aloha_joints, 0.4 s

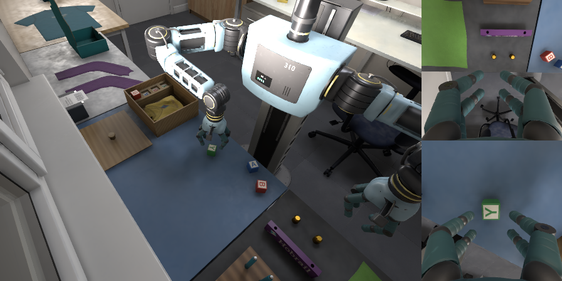R joints 90 38 -101 128 -97 81 -29, 329 -79 52, 0 0 -100, 50 -86 0, 57, tips 19 -36 131, 19 37 131, -19 36 131, -19 -36 131. L joints 103 94 -80 119 -79 110 -69, 348 407 222, 1 0 -100, -11 -99 0, 26, tips 19 21 131, 19 -21 131, -19 -21 131, -19 21 131. Torso joints 599. Base. Camera 741 259 716, -48 -41 -78, -69 73 4
[1.791, 1.634, -1.395, 2.077, -1.385, 1.912, -1.208, 0.23, 0.019, 0.021, 0.131, 0.019, -0.021, 0.131, -0.019, -0.021, 0.131, -0.019, 0.021, 0.131, 1.571, 0.657, -1.760, 2.234, -1.687, 1.419, -0.512, 0.51, 0.019, -0.036, 0.131, 0.019, 0.037, 0.131, -0.019, 0.036, 0.131, -0.019, -0.036, 0.131, 0.599, 0.000, 0.000, 0.000]

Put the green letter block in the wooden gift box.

[1.791, 1.634, -1.395, 2.077, -1.385, 1.912, -1.208, 0.23, 0.019, 0.020, 0.131, 0.019, -0.021, 0.132, -0.019, -0.021, 0.132, -0.019, 0.021, 0.131, 1.542, 0.653, -1.792, 2.228, -1.742, 1.395, -0.513, 0.50, 0.019, -0.036, 0.131, 0.019, 0.036, 0.131, -0.019, 0.036, 0.131, -0.019, -0.036, 0.131, 0.599, 0.000, 0.000, 0.000]
